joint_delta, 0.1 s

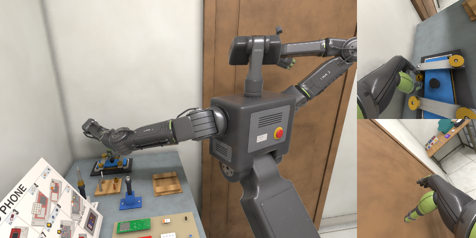R joints 34 144 30 141 -81 115 15, 216 -383 520, 82 -55 -14, -57 -80 -20, 96, tips 15 -12 123, 21 106 124, 4 106 125, -13 107 122, -28 104 102. L joints 64 47 -48 39 98 -93 -95, 531 430 32, 0 1 -100, -15 99 1, 9, tips 15 -30 124, 16 -64 125, 7 -44 64, -10 -41 57, -21 -40 52. Torso joints 369. Base. Camera -529 609 578, 84 -45 -32, -48 -88 -2

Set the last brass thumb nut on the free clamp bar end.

L507500501501498494505491t501488496i502513496m500499498r500500500l500500500 B500500500
